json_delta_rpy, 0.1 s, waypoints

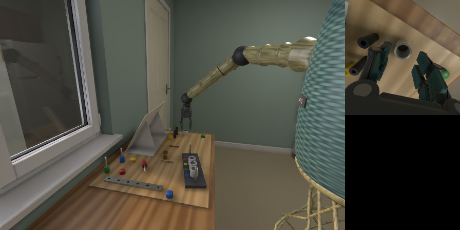R 760 -686 83, -1 1 -100, -92 -40 0, 53. Base. Camera 332 539 563, 39 -88 -28, -91 -41 1

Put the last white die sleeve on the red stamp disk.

{"arm": {"position": {"x": 4.0, "y": -6.5, "z": -3.8}, "rotation": {"roll": -0.8, "pitch": -0.7, "yaw": 0.5}}}
